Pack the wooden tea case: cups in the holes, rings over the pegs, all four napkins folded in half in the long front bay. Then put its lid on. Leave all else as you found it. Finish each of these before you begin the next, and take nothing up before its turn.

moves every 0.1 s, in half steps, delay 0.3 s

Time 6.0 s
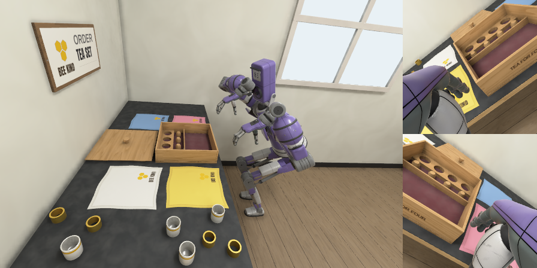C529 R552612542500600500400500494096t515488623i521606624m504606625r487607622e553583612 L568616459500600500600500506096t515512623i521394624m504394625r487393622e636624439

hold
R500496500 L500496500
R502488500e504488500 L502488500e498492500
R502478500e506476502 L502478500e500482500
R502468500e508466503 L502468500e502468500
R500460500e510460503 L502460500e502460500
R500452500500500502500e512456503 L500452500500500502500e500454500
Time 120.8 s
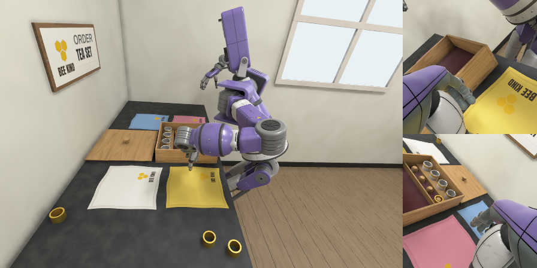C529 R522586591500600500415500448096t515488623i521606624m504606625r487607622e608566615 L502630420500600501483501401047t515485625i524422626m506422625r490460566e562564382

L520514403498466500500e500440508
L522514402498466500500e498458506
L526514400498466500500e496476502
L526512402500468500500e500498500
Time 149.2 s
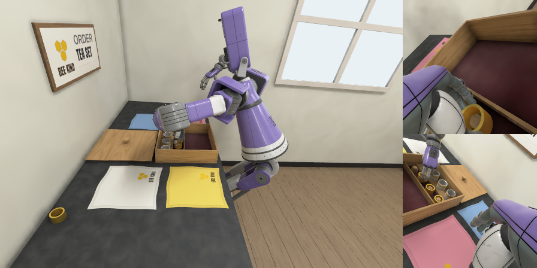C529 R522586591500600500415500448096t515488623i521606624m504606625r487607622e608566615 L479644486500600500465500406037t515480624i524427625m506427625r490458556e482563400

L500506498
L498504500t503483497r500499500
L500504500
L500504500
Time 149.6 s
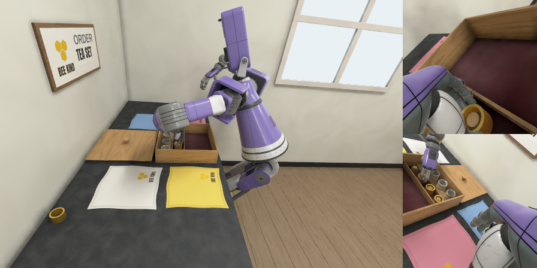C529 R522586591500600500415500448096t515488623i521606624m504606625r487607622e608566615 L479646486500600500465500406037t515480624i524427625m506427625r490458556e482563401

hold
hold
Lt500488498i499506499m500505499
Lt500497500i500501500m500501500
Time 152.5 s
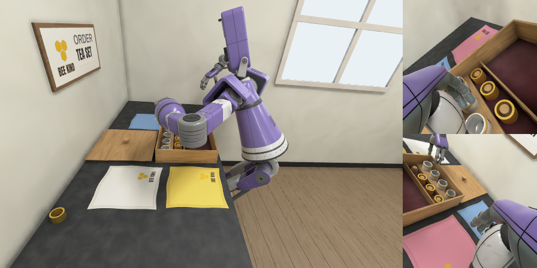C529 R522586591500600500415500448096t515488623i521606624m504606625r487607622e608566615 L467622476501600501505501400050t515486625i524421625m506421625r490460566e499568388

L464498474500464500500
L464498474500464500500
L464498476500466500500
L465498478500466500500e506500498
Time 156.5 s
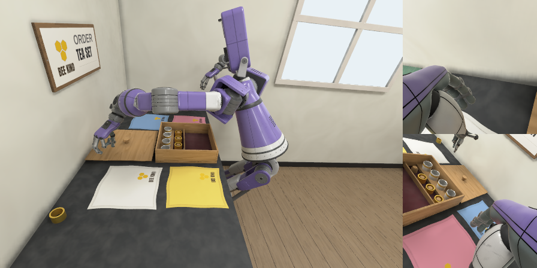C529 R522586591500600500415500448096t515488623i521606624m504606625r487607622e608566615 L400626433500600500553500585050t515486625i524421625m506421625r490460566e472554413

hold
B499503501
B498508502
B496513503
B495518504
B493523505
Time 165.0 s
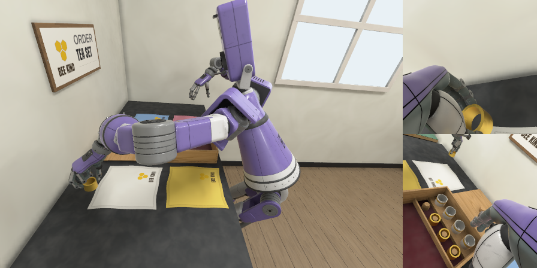C529 R506586532500600500419500441096t515488623i521606624m504606625r487607622e590566564 L410625380500600500581500558037t515480624i524428625m506427625r490456555e480553342

L526496530502536500500
L526496530500536500500
L526496530500536500500
L526496530502536500500
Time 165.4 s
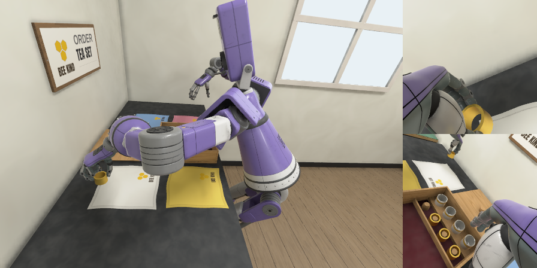C529 R506586532500600500419500441096t515488623i521606624m504606625r487607622e590566564 L416624387500600500594500535037t515480624i524428625m506427625r490456555e485555338

L526496532502536500500
L526498532500536500500
L526500530500534498500
L528498532500534498500
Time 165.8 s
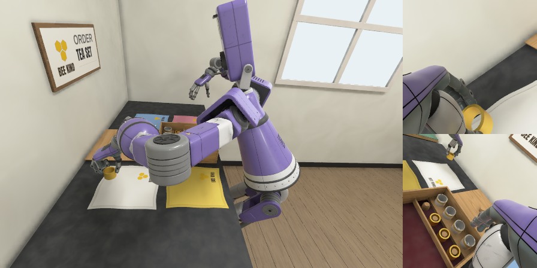C529 R506586532500600500419500441096t515488623i521606624m504606625r487607622e590566564 L423623395499600500600501504037t515480624i524428625m506427625r490456555e490559334

L530496534500536500500
L530498534502536500500
L530500534502536500500
L530498534500536500500
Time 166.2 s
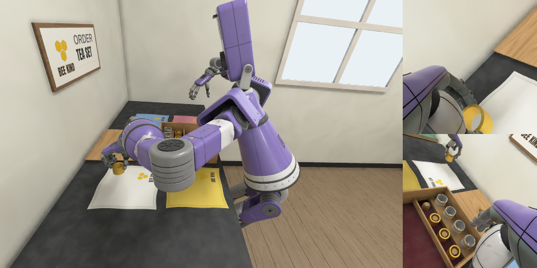C529 R506586532500600500419500441096t515488623i521606624m504606625r487607622e590566564 L428623401500600500598500481037t515480624i524428625m506427625r490456555e491560333

L532498534500536500500
L532498534500534498500
L532498534502536498500
L530498532502536500500
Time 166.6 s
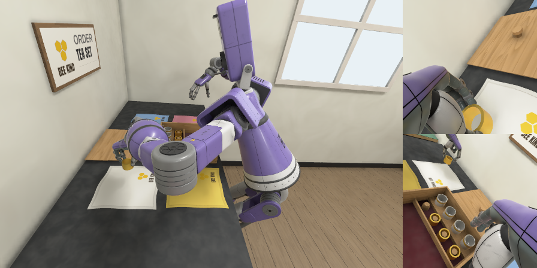C529 R506586532500600500419500441096t515488623i521606624m504606625r487607622e590566564 L434622409499600500589500454037t515480624i524428625m506427625r490456555e492561332

L530498532500534500500e490496505
L532500534500536500500e485494509
L534500534500536500500e485490511
L532498534500536500500e483484513
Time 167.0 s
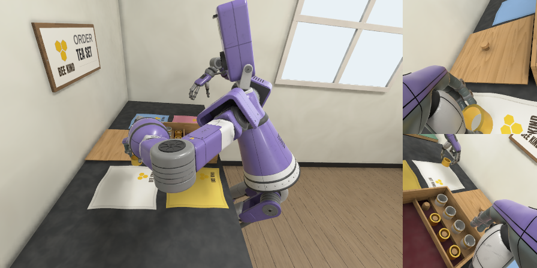C529 R506586532500600500419500441096t515488623i521606624m504606625r487607622e590566564 L441622416500600500573501432037t515480624i524428625m506427625r490456555e491560333

L532498534500536498500
L532498536502536498500
L532498538502536500500
L534500538500536500500
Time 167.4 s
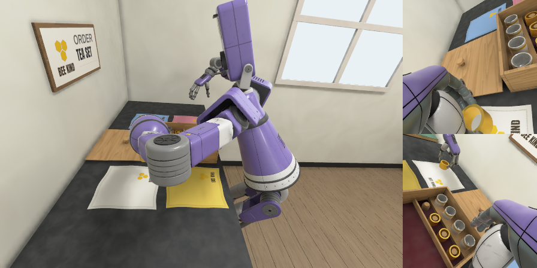C529 R506586532500600500419500441096t515488623i521606624m504606625r487607622e590566564 L448622424499600500552500415037t515480624i524428625m506427625r490456555e488558335

L532500536500534500500
L532500536500534498500
L534498538500536498500
L533498540502536500500
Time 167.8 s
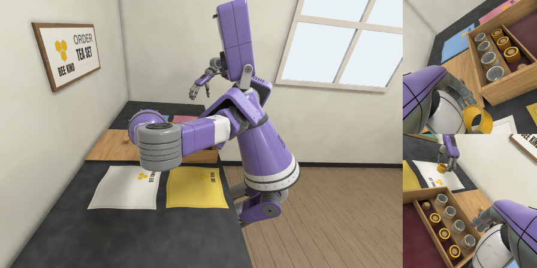C529 R506586532500600500419500441096t515488623i521606624m504606625r487607622e590565564 L457621433499600500524500403037t515480624i524428625m506427625r490456555e481551342

L533500540502536500500
L533500542500536500500
L533500542500534500500
L535500544500536498500
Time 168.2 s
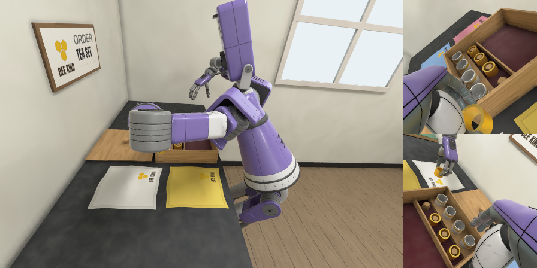C529 R506586532500600500419500441096t515488623i521606624m504606625r487607622e590565564 L463621441500600500500500400037t515480624i524428625m506427625r490456555e475548348

L535500546500536498500
L533502548502534500500
L533506552502536500500t502482496m500509498
L531516552500534500500
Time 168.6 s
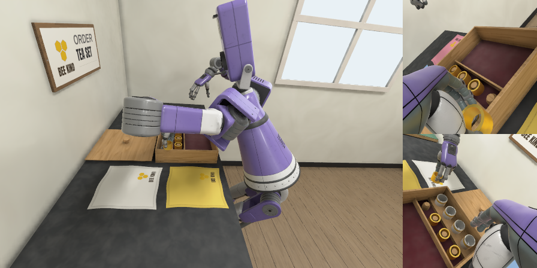C529 R506586532500600500419500441096t515488623i521606624m504606625r487607622e590565564 L471621451500600500469500405037t515480624i524428625m506427625r490456555e465545363

L531530552500530500500
L525544543500524500500
L511552523502512500500
L502550506502504500500
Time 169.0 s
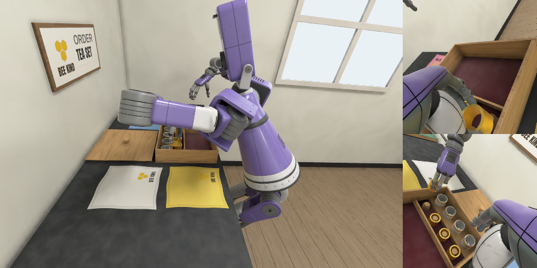C529 R506586532500600500419500441096t515488623i521606624m504606625r487607622e590565564 L477623461500600500448500414037t516480624i524428625m506427625r490456555e460546374

L500540500
L500524500
L500510500
hold
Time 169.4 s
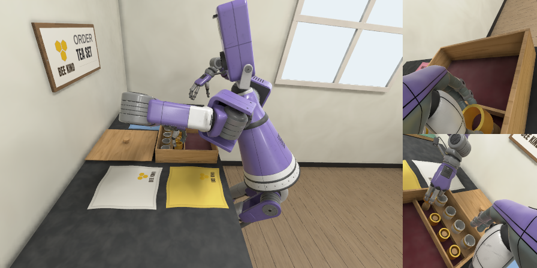C529 R506586532500600500419500441096t515488623i521606624m504606625r487607622e590565564 L480633467500600500438500421037t516480624i524428625m506427625r490456555e456553384

hold
hold
L500502500
hold
L500504500
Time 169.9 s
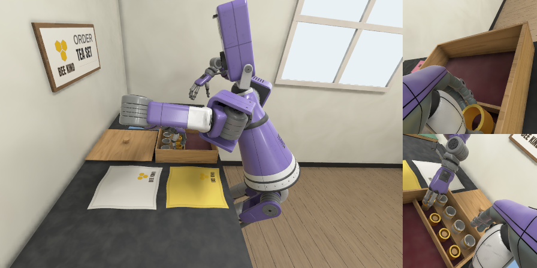C529 R506586532500600500419500441096t515488623i521606624m504606625r487607622e590566564 L481637467500600500439500421037t516480624i524428625m506427625r490456555e456555385

L500508500
L500510500
L500510500
L500510500
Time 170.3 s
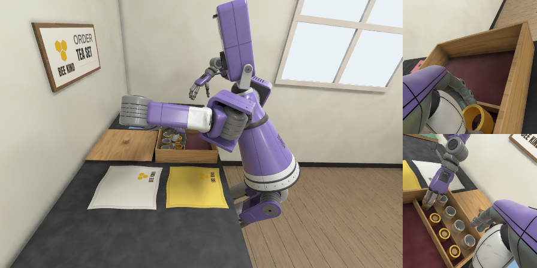C529 R506586532500600500419500441096t515488623i521606624m504606625r487607622e590566564 L481637467500600500439500421037t516480624i524428625m506427625r490456555e455555385

L500510500
L500508500
L500508500
L500510500
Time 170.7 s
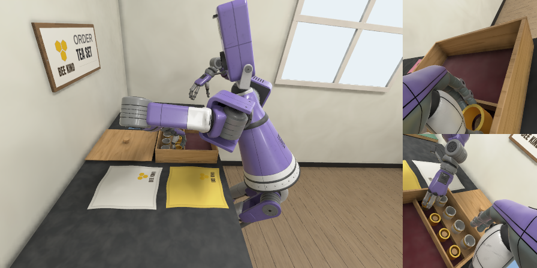C529 R506586532500600500419500441096t515488623i521606624m504606625r487607622e590566564 L480640467500600500439500421037t516480624i524428625m506427625r490456555e455556386

L500510500
L500510498
L500508498
L500506500
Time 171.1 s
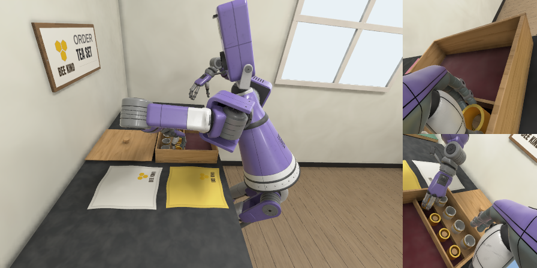C529 R506586532500600500419500441096t515488623i521606624m504606625r487607622e590566564 L480642467500600500439500421037t516480624i524428625m506427625r490456555e455557386

L500506500
L500504500
L500502500
hold
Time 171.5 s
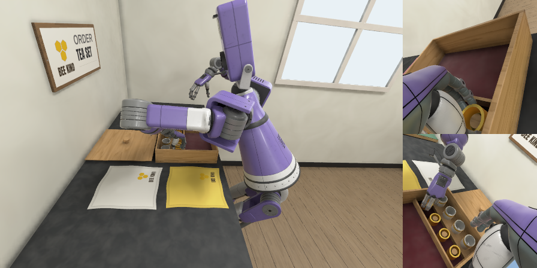C529 R506586532500600500419500441096t515488623i521606624m504606625r487607622e590566564 L481644467500600500439500421037t516480624i524428625m506427625r490456555e455558387

hold
L500500500
hold
Lt500487498i499507499m500507498
Lt500496500i500502500m500502500
Lt500501500i500499500m500499500
Lt500501500
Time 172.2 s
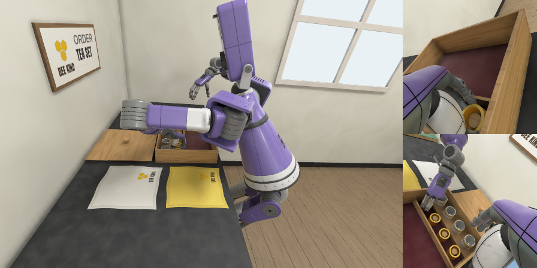C529 R506586532500600500419500441096t515488623i521606624m504606625r487607622e590566564 L481644467500600500439500421037t516480624i524428625m506427625r490456555e455559387

Lt500501500i500498500m500498500
Lt500502500i500497500m500498500
Lt500503500i500497500m500497500
Lt500502500i500497500m500497500r500501503
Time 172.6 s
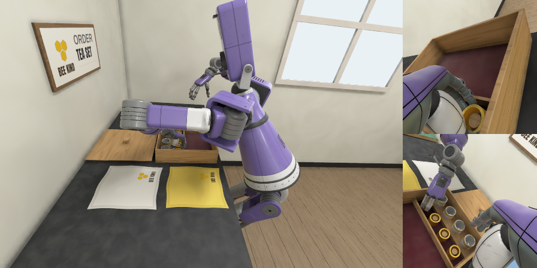C529 R506586532500600500419500441096t515488623i521606624m504606625r487607622e590566564 L481644467500600500439500421041t516482625i524427625m506426626r490456555e455559387

Lr500502505
Li500498500
hold
Li500498500
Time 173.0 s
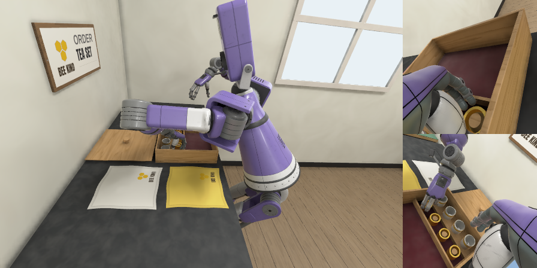C529 R506586532500600500419500441096t515488623i521606624m504606625r487607622e590566564 L480644467500600500439500421046t516485625i524424625m506422626r490458558e455559387

hold
Lt500499500i500498500
Li500497500
L500498500
L500486500
L500468502
L500450500i500501500r500501502
L500434500498498500500r500501504
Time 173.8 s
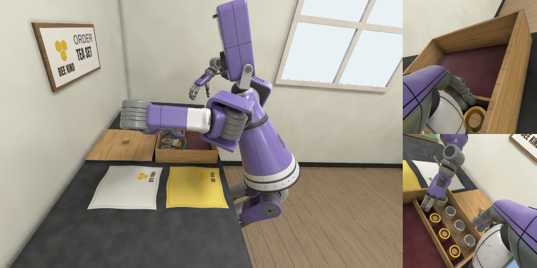C529 R506586532500600500419500441096t515488623i521606624m504606625r487607622e590566564 L480644467500600500439500421047t516484625i524422625m506422626r490458560e455558386

L496424496498494500500r500501504
L492420493500490500500r500500503
L483426485500480500500r500500502
L475438480500472500500
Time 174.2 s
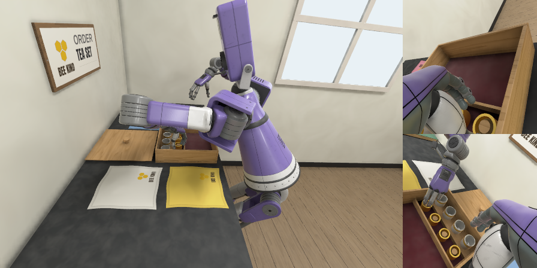C529 R506586532500600500419500441096t515488623i521606624m504606625r487607622e590566564 L480633467500600500439500421047t516484625i524422625m506422626r490459562e456553384

L473454478500472500500
L475468480500474500500
L479478483500476498500
L483484487500480498500
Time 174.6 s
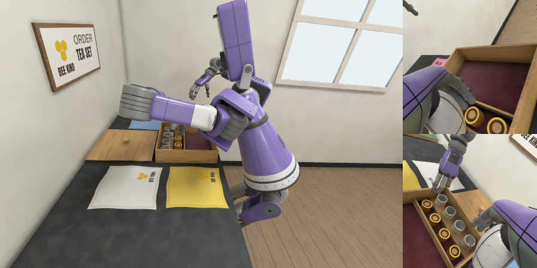C529 R506586532500600500419500441096t515488623i521606624m504606625r487607622e590566564 L476616464500600500453500412047t516484625i524422625m506422626r490459565e462542373

L487490489498486500500
L490494493498490502500
L496498496
hold
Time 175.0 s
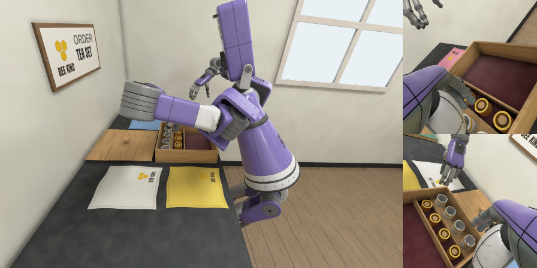C529 R506586532500600500419500441096t515488623i521606624m504606625r487607622e590566564 L472612460501600500467500406047t516484625i524422625m506422626r490459565e464540369

L500500500
hold
hold
L496500494500498500500
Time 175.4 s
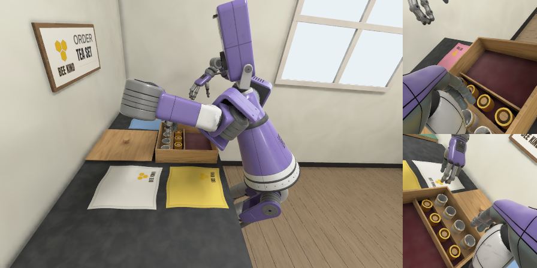C529 R506586532500600500419500441096t515488623i521606624m504606625r487607622e590566564 L471611459500600500471499404047t516484625i524422625m506422626r490459565e465538367

L485498483496492502500e507504482
L470496466492486504500e514504467
L457492447490478507500e523506456
L445490427487470511500e534504442
L436488412485460513500e542510435
L434488400485452513500e550520427
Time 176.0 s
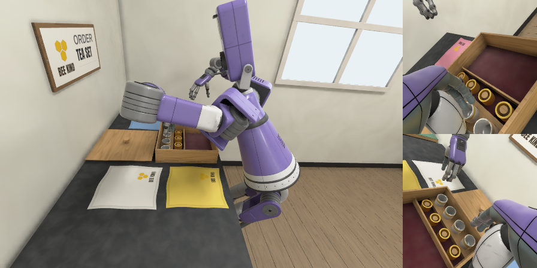C529 R506586532500600500419500441096t515488623i521606624m504606625r487607622e590566564 L466611454498600496479495402047t516484625i524422625m506422626r490459566e469539361

L435488390487444513500
L439488382489438513500
L444490379491432513500
L450496379495424512500
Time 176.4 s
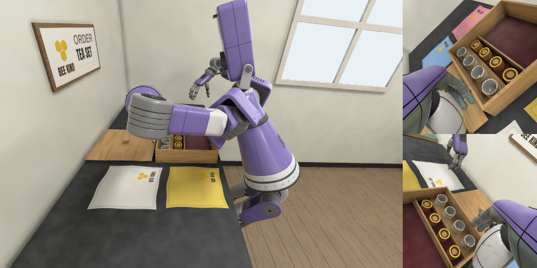C529 R506586532500600500419500441096t515488623i521606624m504606625r487607622e590566564 L454608436493599485507486401047t516484625i524422625m506422626r490459566e476542349

L461502388501422510500
L472506402507424510500
L479510415509426509500e547592479
L484514429513428509500e538598494
